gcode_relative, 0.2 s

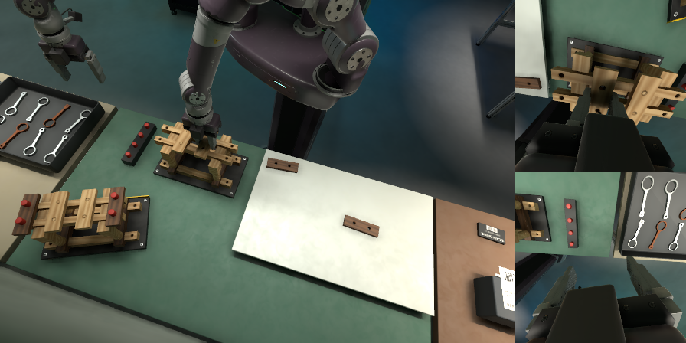R 510 -397 224, 0 0 -100, 64 -77 0, 94. L 385 -13 135, 0 0 -100, 42 -91 0, 35. Base. Camera 650 388 819, -38 -28 -88, -67 74 5

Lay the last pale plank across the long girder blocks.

T2 G91 G1 X-0.1 Y0.0 Z-5.5 A0.0 B-0.2 C-0.3 S27.0
